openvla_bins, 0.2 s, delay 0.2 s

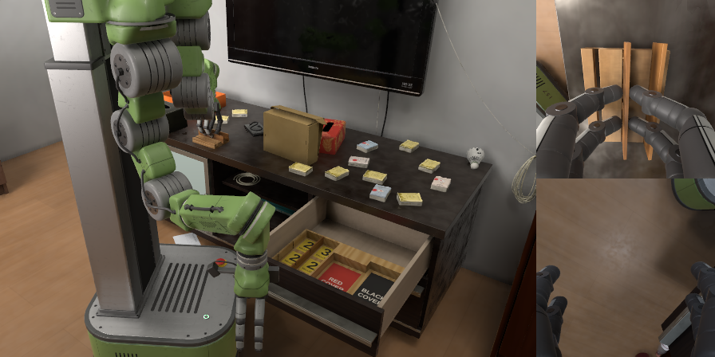R -31 294 989, 0 88 47, 8 -47 88, 126, tips 18 -74 147, 18 74 147, -18 74 147, -18 -74 147. L -233 -186 1895, 0 88 47, 59 -38 71, 6, tips 18 11 147, 18 -11 146, -18 -11 146, -18 11 147. Base. Camera 1271, 0 -88 -47

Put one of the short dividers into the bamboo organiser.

128 128 128 128 128 128 255 128 128 128 128 128 128 128 128 128 128 128 128 128 128 128 128 128 128 0 128 123 125 128 136 124 128 136 124 128 120 124 128 128 128
